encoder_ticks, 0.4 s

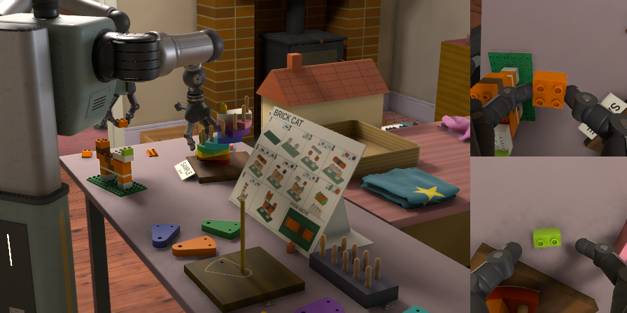R joints 88 11 -107 52 -73 5 146, 671 -126 47, 7 -2 -100, 97 -21 7, 53, tips 0 -36 145, 23 103 129, 0 35 146, -23 102 129. L joints 112 15 -112 107 -70 19 -30, 456 47 167, -7 4 -100, 86 -51 -8, 25, tips 0 23 144, 23 -77 146, 0 -20 146, -23 -78 145. Torso joints 717. Base. Camera -1373 -1054 757, 88 34 -32, 36 -93 -1
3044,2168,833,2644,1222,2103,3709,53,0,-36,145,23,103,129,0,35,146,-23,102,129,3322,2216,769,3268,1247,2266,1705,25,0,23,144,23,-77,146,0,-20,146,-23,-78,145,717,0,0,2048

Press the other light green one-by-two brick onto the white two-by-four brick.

3043,2167,833,2643,1222,2103,3709,54,0,-37,145,23,102,129,0,35,146,-23,102,130,3314,2159,853,3386,1236,2250,1911,10,0,-1,134,23,-77,146,0,15,127,-23,-78,145,717,0,0,2048
